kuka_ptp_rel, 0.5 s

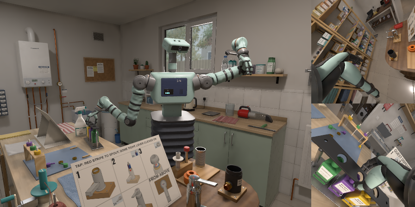R joints -2 11 120 112 71 -120 -7, -93 -629 163, 1 -6 -100, 47 -88 6, 37, tips 13 15 104, 18 64 105, 4 64 105. L joints -7 104 50 118 137 -108 72, 317 365 561, 0 0 -100, -100 0 0, 81, tips 13 10 103, 18 -89 104, 3 -90 105. Torso joints 454. Base. Camera 1360 -246 571, -98 9 -17, 9 100 -1

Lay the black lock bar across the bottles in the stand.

R: PTP_REL {A1 1.82, A2 -3.54, A3 3.67, A4 -0.02, A5 1.27, A6 9.53, A7 -9.42}
R: GRIP(21.7)
L: PTP_REL {A1 0.01, A2 0.08, A3 0.03, A4 0.06, A5 0.04, A6 0.01, A7 0.10}
